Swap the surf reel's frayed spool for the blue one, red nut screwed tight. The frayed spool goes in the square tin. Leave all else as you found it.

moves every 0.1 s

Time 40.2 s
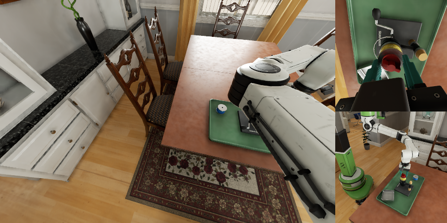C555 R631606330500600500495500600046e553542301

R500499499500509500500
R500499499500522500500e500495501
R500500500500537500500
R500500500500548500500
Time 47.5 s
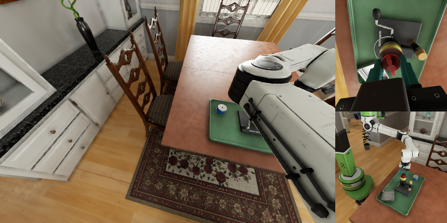C555 R631605330500600500494500600037e553541302

hold
hold
R500500499
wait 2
R500498499
R499489499500504500500
R497480500500509500500
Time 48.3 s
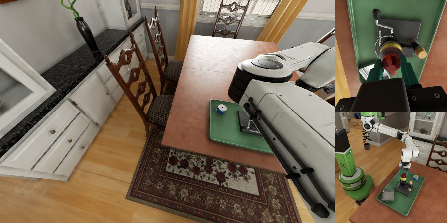C555 R630603330500600500499500600037e553540302

R491481499500514500500
R484489499500516500500
R478496499499518500500
R475499499499519501500e478496499
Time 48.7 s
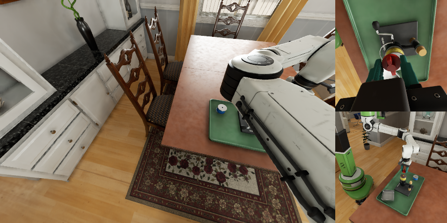C555 R623599330500600500523500597037e547538302

R474501499500520501500
R473500499500520500500
R473500499500520500500
R473501499500520500500
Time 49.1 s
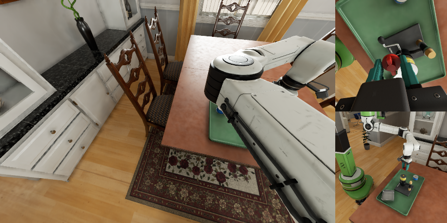C555 R613599330500600500547500588037e536537301

R474501499500520500500
R473501499500519500500e475497494
R474501498500519500500e477496494
R474501499499520500500e477497493
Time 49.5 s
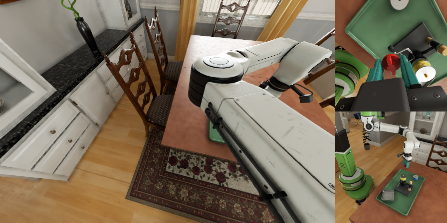C555 R602600329500600501570499571037e525537298

R474501499499520501500
R474503499500520501500
R476507499500520500500
R479512499500520500500
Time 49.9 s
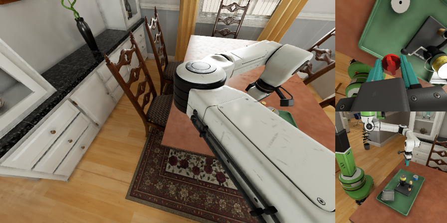C555 R590602329500600500590500545037e517537295

R482519499500519500500
R486525499500519500500e491510494
R488531499500520500500e494511495
R492536500500520500500e497515495
